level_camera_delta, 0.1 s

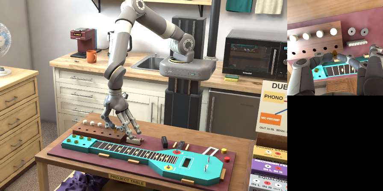R -115 729 1482, 1 100 -2, 85 -2 -53, 11, tips 0 -19 158, 30 110 169, 0 15 160, -30 108 170. Base. Camera 809, 1 35 94, 100 -2 0

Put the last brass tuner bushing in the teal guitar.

R474492484496541495489t500503499i500497502m500494497r500495503 B500500500
